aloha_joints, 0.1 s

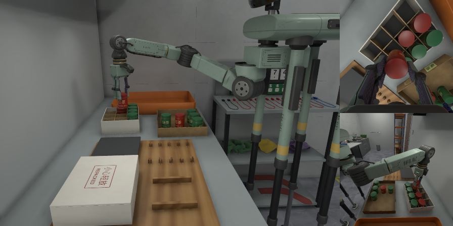R joints 49 109 -85 71 -73 101 -114, 809 -112 172, -1 1 -100, -65 -76 0, 47. Torso joints 585. Base. Camera 620 1063 440, -4 -95 -30, -100 4 -1
[0.848, 1.901, -1.488, 1.240, -1.268, 1.758, -1.998, 0.39, 0.585, 0.000, 0.000, 0.000]

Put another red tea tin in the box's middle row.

[0.812, 1.889, -1.508, 1.197, -1.295, 1.744, -2.024, 0.35, 0.585, 0.000, 0.000, 0.000]
